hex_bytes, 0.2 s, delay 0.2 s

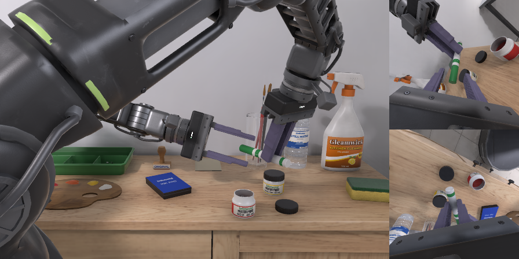R 165 236 721, -21 94 27, -80 0 -60, 17. L 120 247 782, 95 23 -21, -27 94 -21, 50. Camera 350, 0 24 97, 100 0 0

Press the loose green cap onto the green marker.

7EE7F880F80780081BFCB81C8036828047F57ED8AB
